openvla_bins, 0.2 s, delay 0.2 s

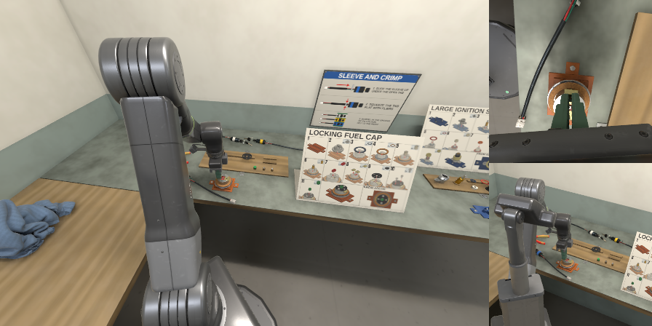R -114 53 817, 0 73 69, -3 -69 73, 4. Camera 643, 0 -75 -67

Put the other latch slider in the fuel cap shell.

128 129 129 128 128 128 0
